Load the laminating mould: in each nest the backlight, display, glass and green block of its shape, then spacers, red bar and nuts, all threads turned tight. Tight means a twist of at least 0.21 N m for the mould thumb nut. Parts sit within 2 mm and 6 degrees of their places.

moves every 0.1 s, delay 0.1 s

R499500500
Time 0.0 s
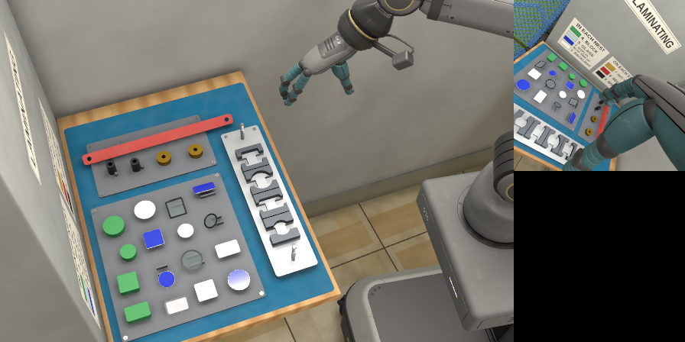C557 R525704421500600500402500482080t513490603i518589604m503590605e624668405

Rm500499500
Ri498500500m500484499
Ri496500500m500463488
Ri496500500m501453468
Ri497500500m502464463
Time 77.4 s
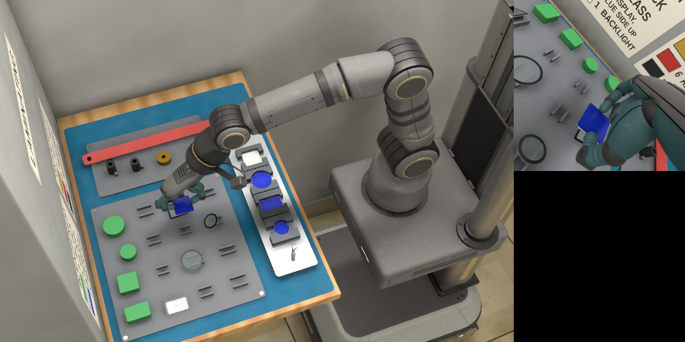C557 R469778417499600500406500467019t514517591i514560592m506537554e570715448

R554500551
R553500550
R551502549
R546504544
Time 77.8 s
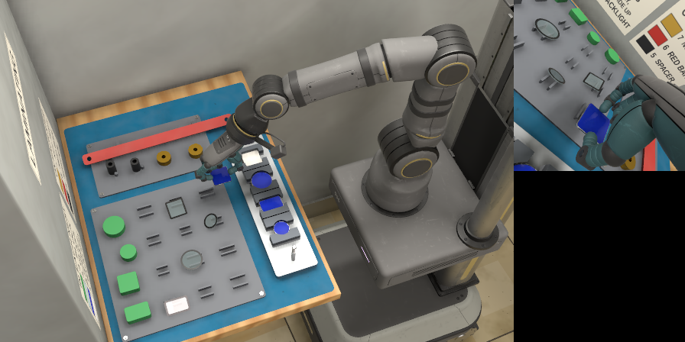C557 R487778434499600500406499467019t514517591i514560592m506537554e589715453

R535509533
R523512522
R511510511
hold
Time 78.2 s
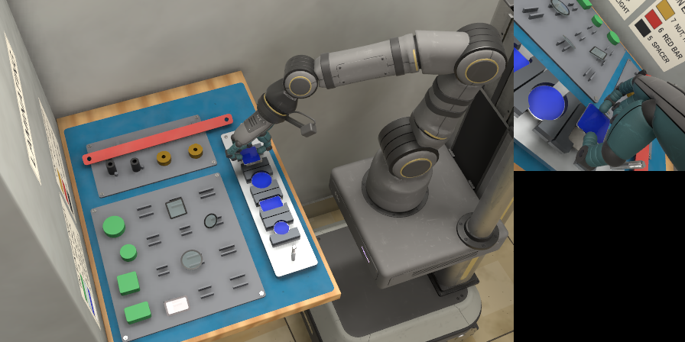C557 R498780445500600500406500467019t514517591i514560592m506537554e599718455

hold
hold
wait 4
R498500500
hold
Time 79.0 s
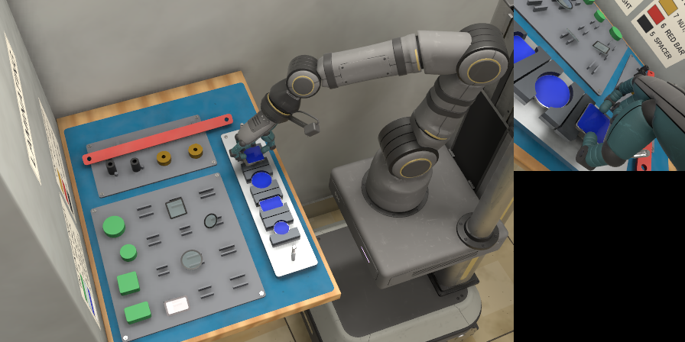C557 R499781445500600500406500467019t514517591i514560592m506537554e599718455

hold
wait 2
R499502501
R499504501
R499507501
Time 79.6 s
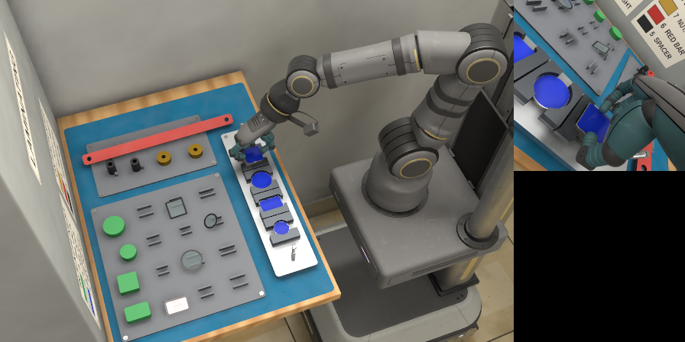C557 R498781445500600500406500467019t514517591i514560592m506537554e598718455

R499508500
R499508500
R499507500
hold
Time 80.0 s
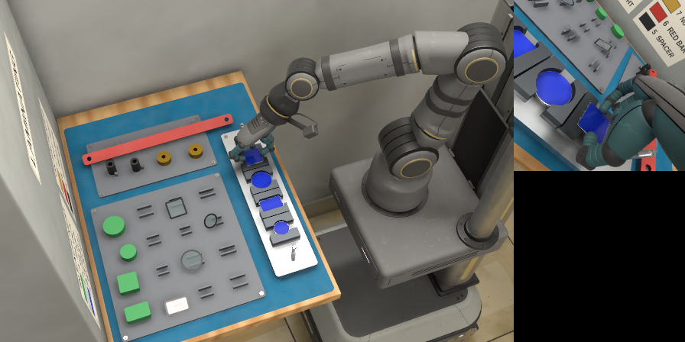C557 R498784445500600500406500467019t514517590i514560592m506537554e598717455

hold
hold
hold
Rt500501500i500497499
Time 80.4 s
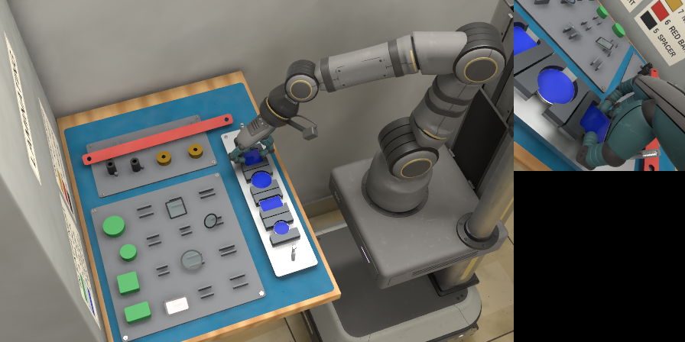C557 R498785445500600500406500467019t514517590i514560592m506537554e597717456

Rt501500500i500499500
Rt500499500i500501500
Rt500498500i500502500
Rt499497500i500503500
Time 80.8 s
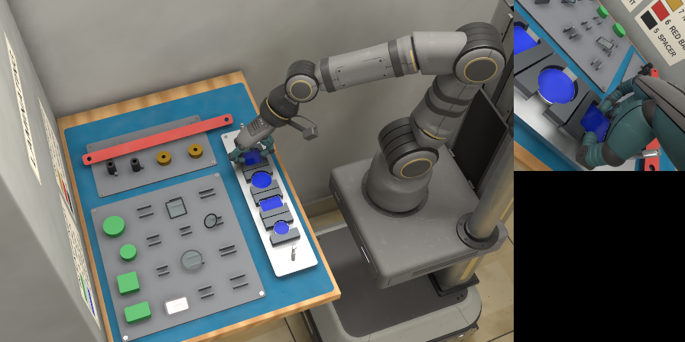C557 R498785445500600500406500467019t514517591i514561592m506537554e598717456

hold
R499500500i500502500m500500502
Rm500500505
Rm500500505
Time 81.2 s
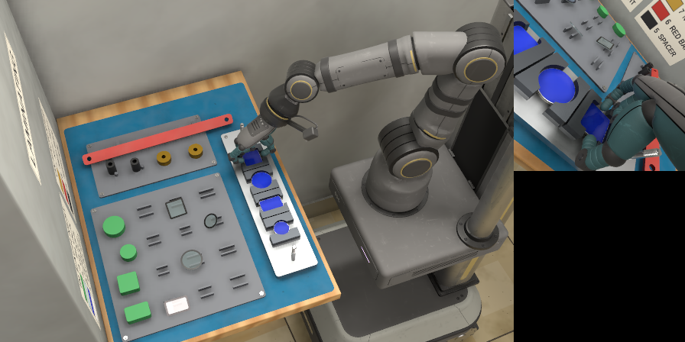C557 R498785445500600500406500467023t513514591i514564592m506537555e598717456

Rm500500505
hold
Rm500500502
R499496500
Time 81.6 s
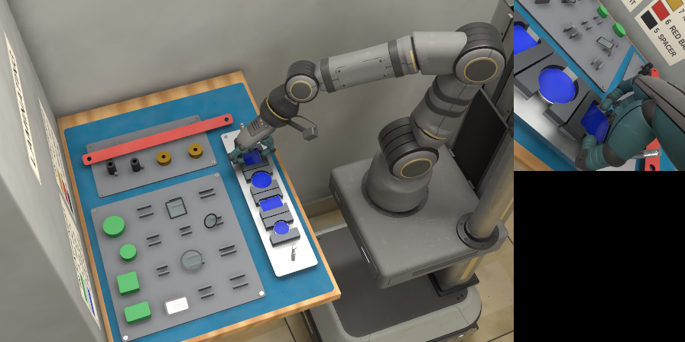C557 R498785445500600500406500467024t513514591i514564592m506537561e597717456

R499489500m500500501
R496484495499498499500
R492484488499495498500
R488487483498489496500t500501500i500498499
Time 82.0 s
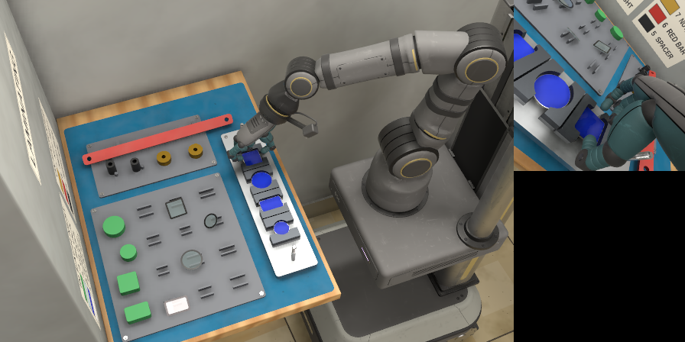C557 R498781444501600500406501465024t513514591i514564592m506537562e597717455

R488492484498484494500t500504499i500496498m500500498
R488496485497480492500t500501500i499499500m499500500
R488498485497478491500m500500501
R487499483496477491500
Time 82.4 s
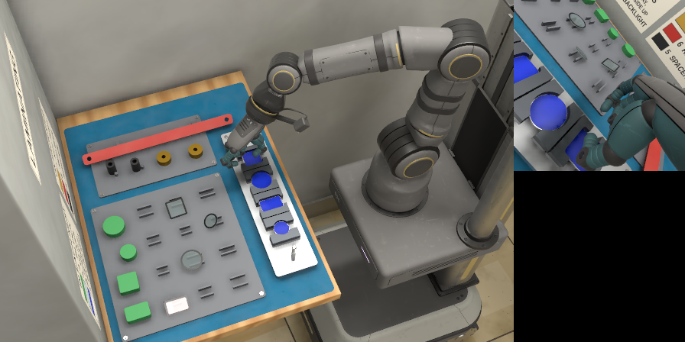C557 R494779439509600498416507447021t513516590i514562591m505537562e587715456

R486500480496477491500i500501500
R485500479496477491500
R485500478496477491500
R484500478497477491500
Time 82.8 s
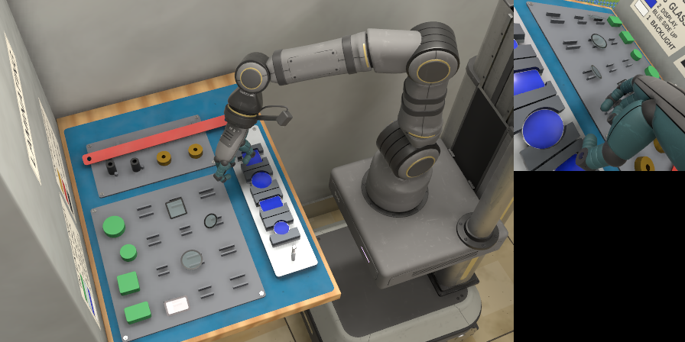C557 R490779432520598498433513427022t513515591i514563591m506537563e572714451

R484501478497477491500
R484501477497477491500
R485501477496477490500
R485500477496478490500
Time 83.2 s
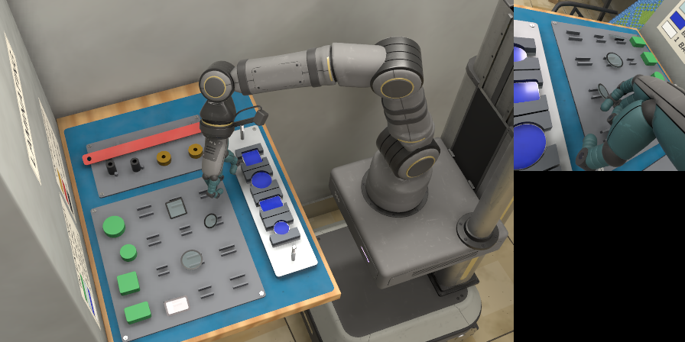C557 R485779425530595502456516411022t513515591i514563591m506537563e557718445

R485500478496478490500
R486501479496478491500
R487501480496477491500
R488502482496477491500
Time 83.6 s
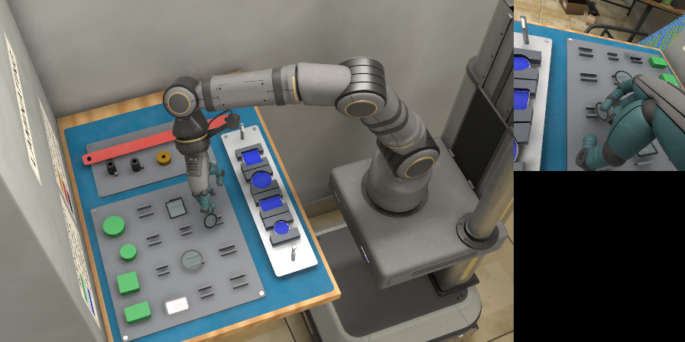C557 R481779418540592507482515403022t513515591i514563591m506537563e542726440

R490502484497477491500
R490504484497479492500
R490506482497483493500
R491510483498488495500
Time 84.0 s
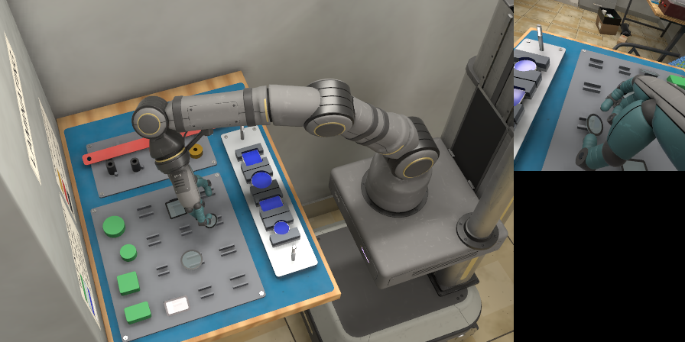C557 R478780412546588515508513401022t513515591i514563591m506537563e530737438

R495515489
R499515495
hold
R501505500
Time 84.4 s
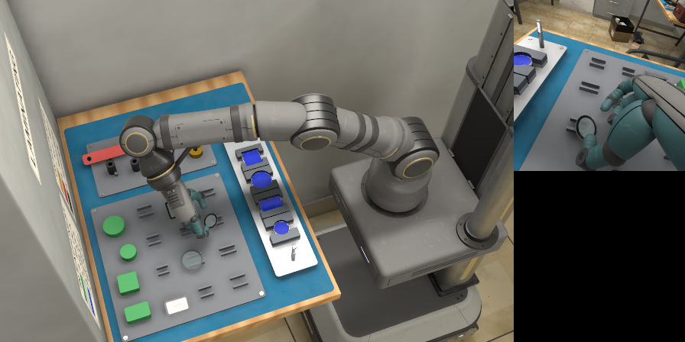C557 R477784409547587517514512402022t513515591i514563591m506537563e526742436

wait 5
R500499501
hold
hold
R502502501
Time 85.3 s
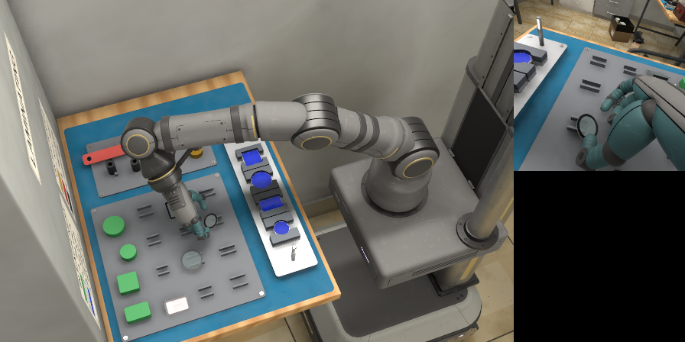C557 R477784409547587517513512402022t513515591i514563591m506537563e526741436

R504506502
R505508502
R504508502
R503506502
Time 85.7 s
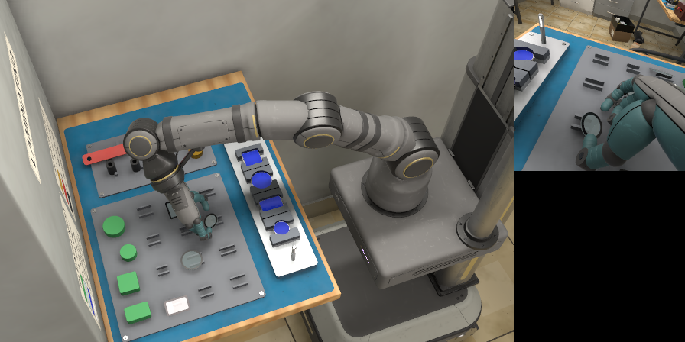C557 R478787410547587517513512402022t513515591i514563591m506537563e528740436

R502504501
hold
hold
hold
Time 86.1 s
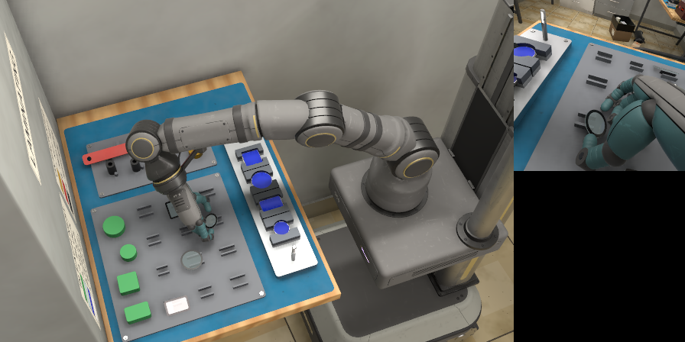C557 R479788410547587517513512402022t513515591i514563591m506537563e528739436

Rt500503500i500497500
Rt501505500i501495500
hold
Ri501495500
Rt500502500
Rt500498500i500499500
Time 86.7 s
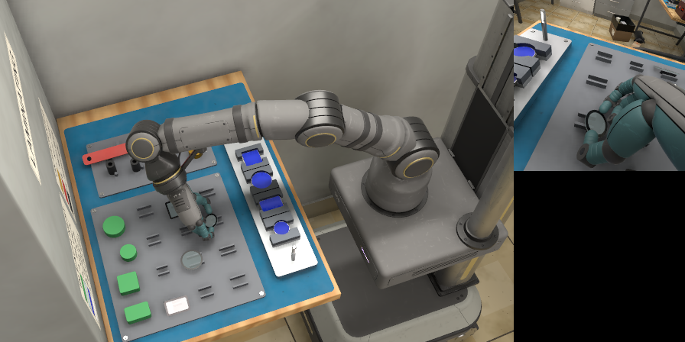C557 R479788410547587517513512402015t514519591i514558592m506537563e528739436

Rt500501499i500497499m500500498
Rt500502499m500500497
R500500501t500504499i500496499
Rm500500497
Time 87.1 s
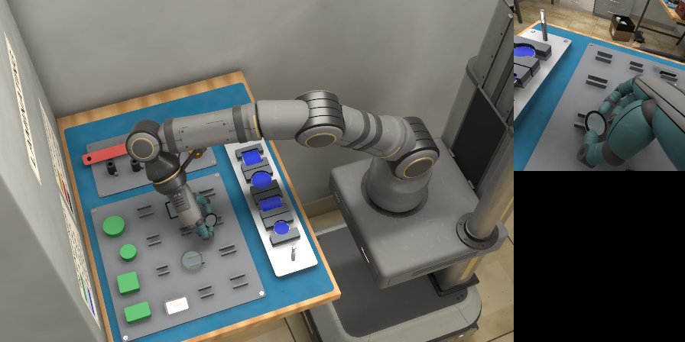C557 R479788410547587517513512402015t514519591i514557591m506537560e528739436

Rm500500497
hold
Rm500500497
hold
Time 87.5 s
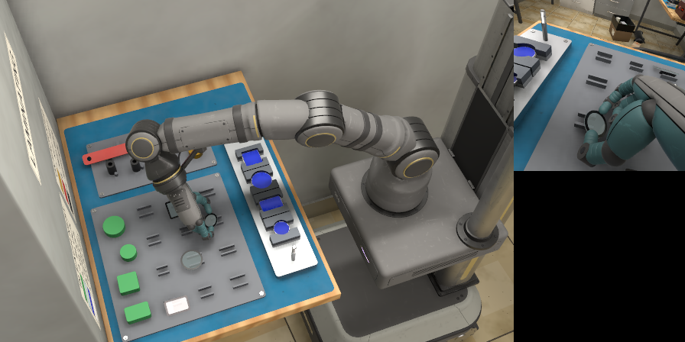C557 R479788410547587517513512402015t514520591i514558592m506537556e528739436

hold
R500494500m500501498
R500487500
R505477499
R511471498500502501500
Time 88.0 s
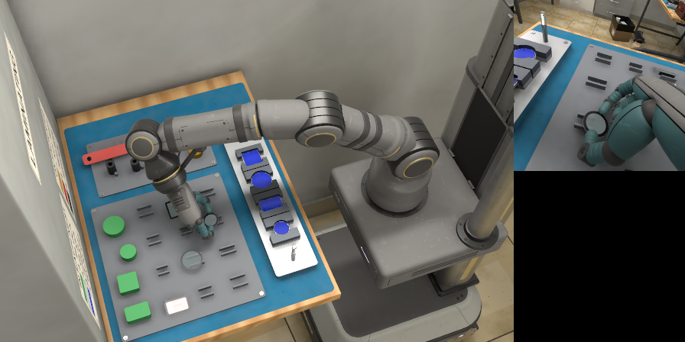C557 R479785410547587517513512402015t514520591i514558592m506538554e529739437

R515476498501508503500
R515484499502515506500
R515493499503521508500
R515496499503523509500
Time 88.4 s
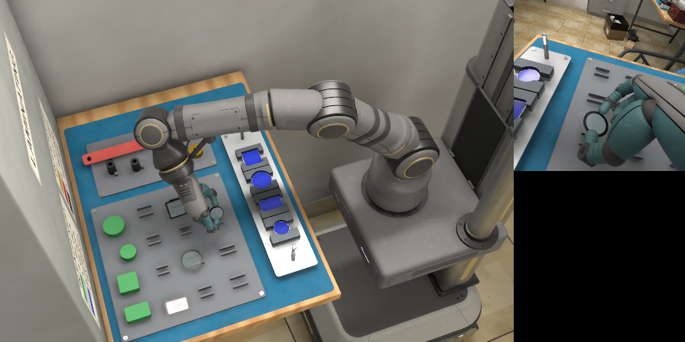C557 R483778409545589513503513401015t514520591i514558592m506538554e538729438

R517497498503524509500
R518498499503523509500
R520499498503523510500
R521499498503523510500
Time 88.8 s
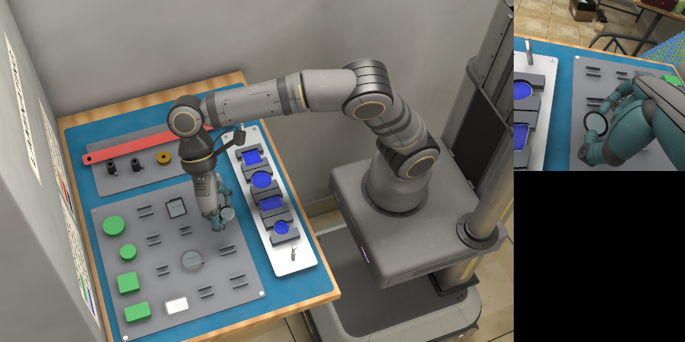C557 R488778408538592505475516404015t514520591i514558592m506538554e554719441

R522499497504524510500
R522499497503524509500
R522499497503523509500
R522499497503523509500
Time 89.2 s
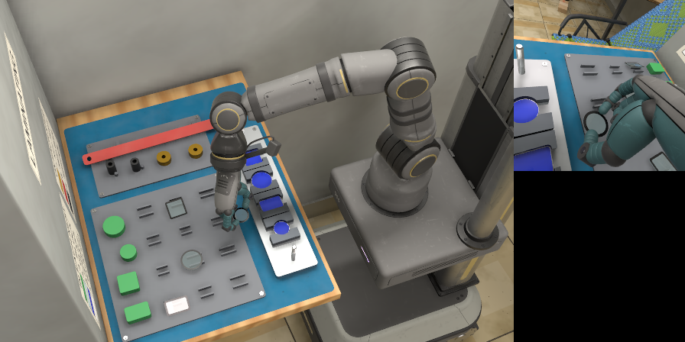C557 R495778407528596500449515416015t514520591i514558592m506538554e571715448

R522499497504523509500
R521499497504523509500
R519500497503523510500
R517500497503523510500
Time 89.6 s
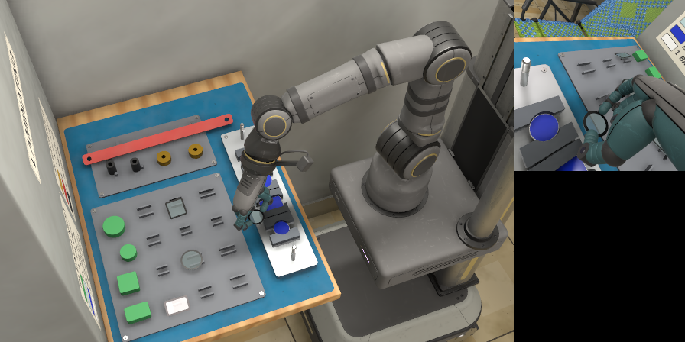C557 R502778406517598498427511433015t514520591i514558592m506538554e585715455

R515500498503524510500
R514500498503523509500
R514501498503521508500
R515503497503518507500i501495498
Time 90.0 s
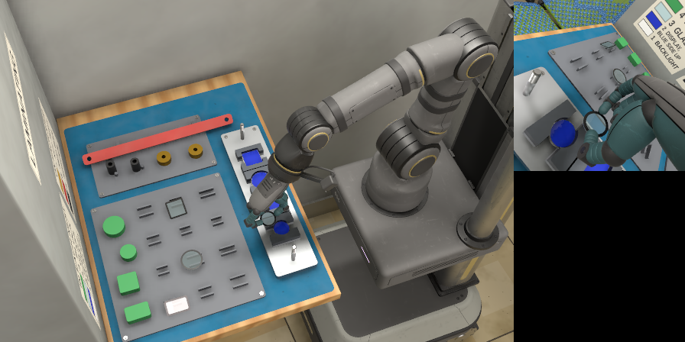C557 R507778405505600498411504454015t514520591i514558592m506538554e596717456

R515507497502512504500
R513511498501507502500
R509510499
hold
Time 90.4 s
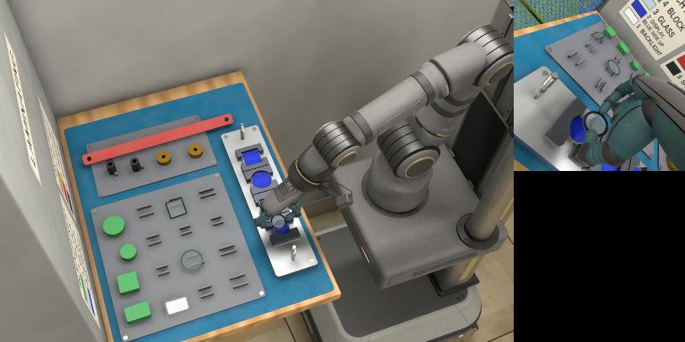C557 R512780404500600500406500467015t514520591i514558592m506538554e602719455

hold
hold
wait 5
R498501499
R498502499
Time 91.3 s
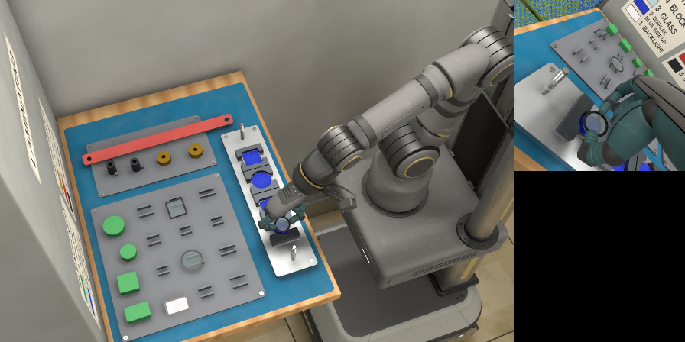C557 R513781404500600500406500467015t514520591i514558592m506538554e602719455

R498505499
R499507500
R499507500
R499506500
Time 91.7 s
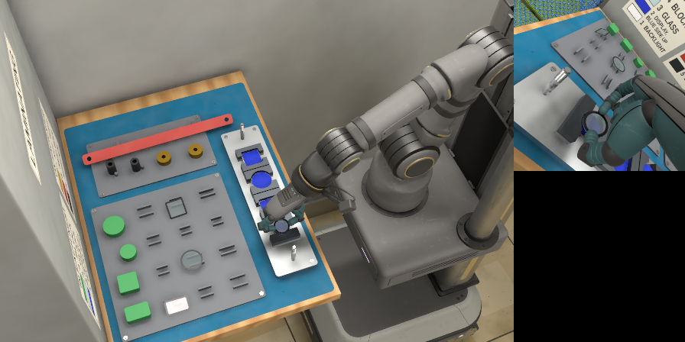C557 R513783404500600500406500467015t514520591i514558592m506538554e602719455

R499504500
hold
hold
hold
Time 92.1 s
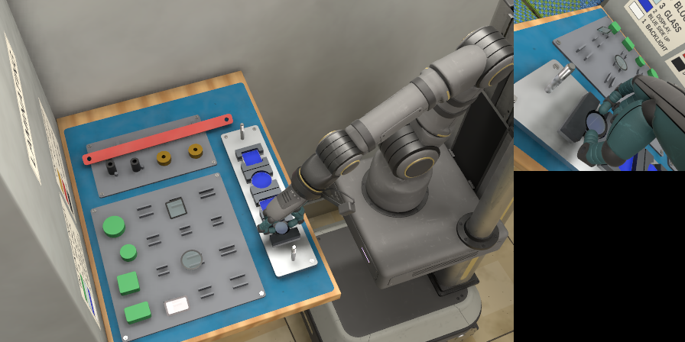C557 R513784404500600500406500467015t514520591i514558592m506538554e601719455

hold
hold
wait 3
Rt500501499i501497499
Rt499500500i500499500
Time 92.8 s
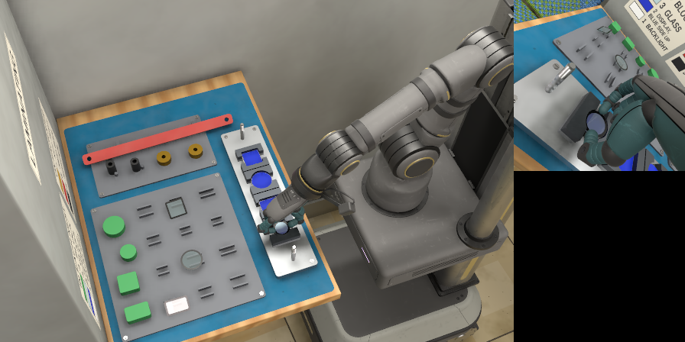C557 R513784404500600500406500467015t514520591i514558592m506538554e601719455

Rt500499500i500501500
Rt500498500i500502500
Rt500497500i500503500
Rt500498500i499504500m500499503
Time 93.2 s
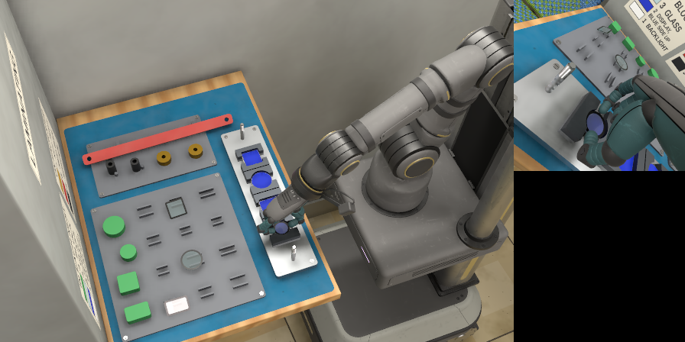C557 R513784404500600500406500467018t514518591i515559592m506538554e601719455

Rm500500505
Rm500500505
Rm500500505
hold
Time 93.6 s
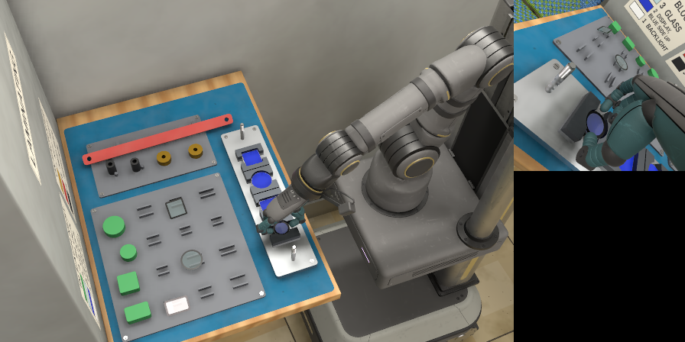C557 R513784404500600500406500467020t514517591i514562592m506537560e601719455

Rm500499503
Ri500499500
R499496500
R498490500
R492486494501500501500
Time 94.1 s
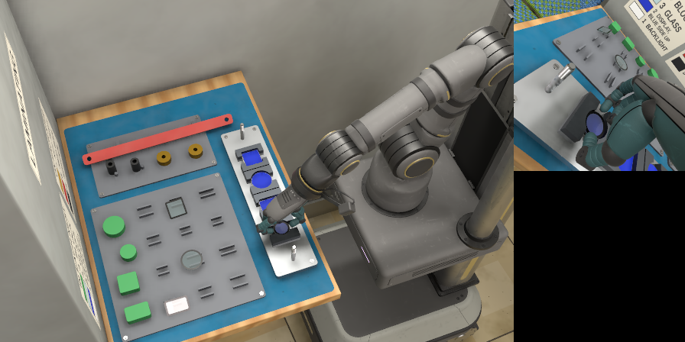C557 R512783404500600500406500467019t514517591i514561592m506536562e602719455

R482485485504500502500
R469488474509500503500t499495500i499505500
R458493464513500504500t498493500i499508499
R451497457515501505500
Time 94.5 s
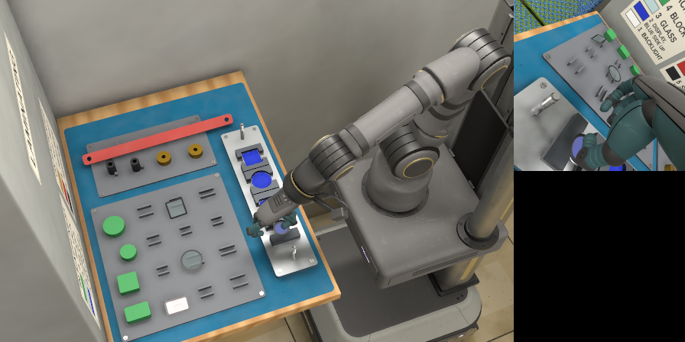C557 R505779397498600509406501467025t513513591i513565592m506536563e592716449

R448499453515501506500
R446500452515500506500t501499500i500501500
R445499452515500506500
R445500453515500507500
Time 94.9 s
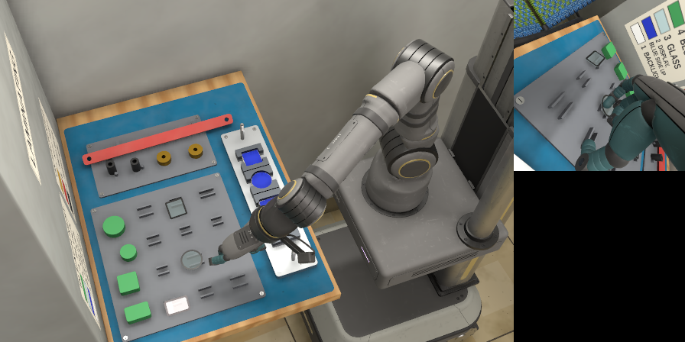C557 R488778382492596526405501468030t513510591i513569591m506536563e563716441

R445501453516501507500
R449505457515501507500
R455509462513501506500
R466514473510500505500
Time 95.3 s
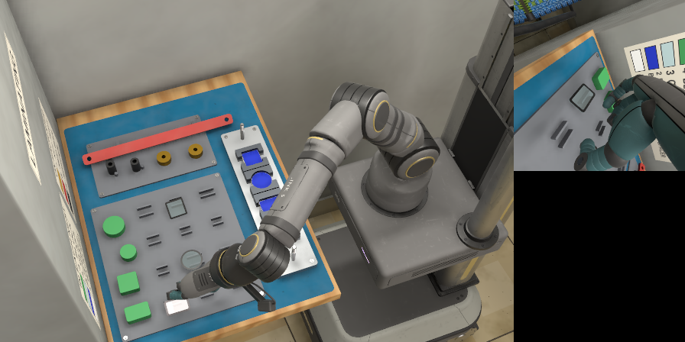C557 R470779368487590542405500469030t513510591i513569591m506536563e542730427

R479517486
R490516496
hold
hold
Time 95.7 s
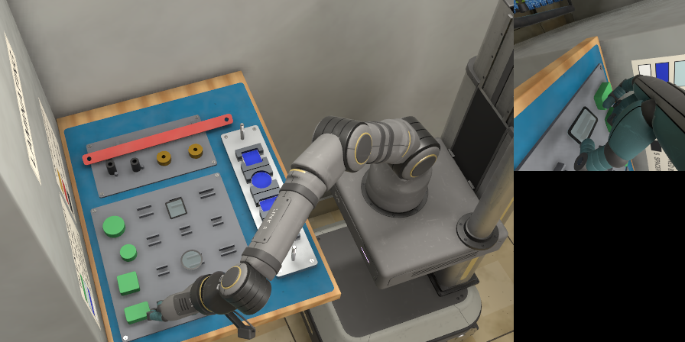C557 R465784365484587546405499469030t513510591i513569591m506536563e538737421

hold
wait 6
R500503502
R499506504
R499508505
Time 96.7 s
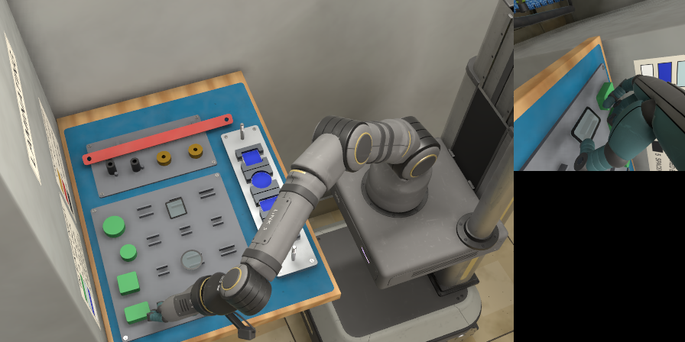C557 R465785365484587546405499468030t513510591i513569591m506536563e538736421

R498508505
R499506504
R499504503
hold
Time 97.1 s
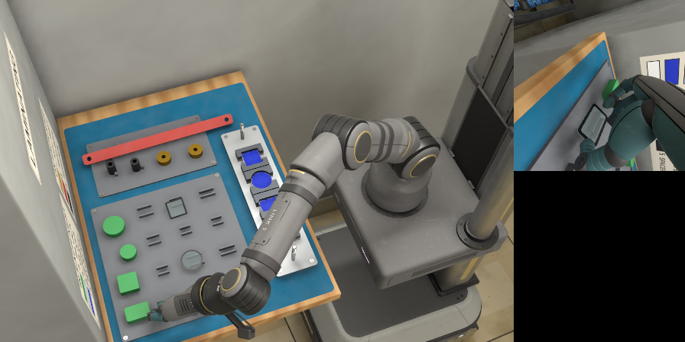C557 R465787366484587546405499469030t513510591i513569591m506536563e538736422

hold
hold
Rt500501499i500497500
Rt500504499i500495500
Rt500505499
